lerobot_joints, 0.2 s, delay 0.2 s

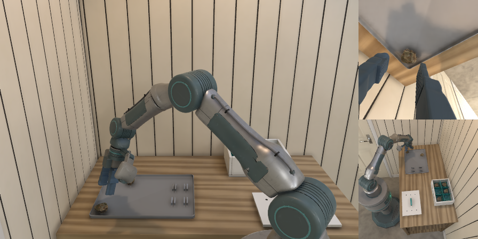R joints -71 49 78 22 51 -91, 186 663 99, -25 17 -95, -54 -84 -1, 56. Torso joints 216. Base. Camera -646 42 755, 87 35 -35, 37 -93 -2
{"j1.pos": -70.7, "j2.pos": 48.7, "j3.pos": 78.1, "j4.pos": 22.3, "j5.pos": 50.8, "j6.pos": -90.7, "grip.pos": 62, "t1.pos": 216.5, "forward.pos": 0.0, "left.pos": 0.0, "turn_left.pos": 0.0}

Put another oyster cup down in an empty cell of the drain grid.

{"j1.pos": -71.6, "j2.pos": 51.6, "j3.pos": 78.7, "j4.pos": 24.3, "j5.pos": 46.3, "j6.pos": -88.3, "grip.pos": 62, "t1.pos": 216.4, "forward.pos": 0.0, "left.pos": 0.0, "turn_left.pos": 0.0}
